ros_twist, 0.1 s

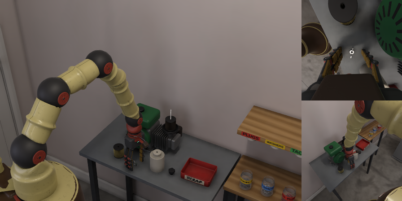R 589 49 21, -1 0 -100, 100 -2 -1, 70. Camera -454 -1113 1483, 58 58 -57, 70 -71 -1

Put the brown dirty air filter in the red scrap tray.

twist: {linear: {x: -0.003, y: 0.000, z: 0.167}, angular: {x: 0.00, y: 0.00, z: 0.00}}
gripper: {position: 0.070}
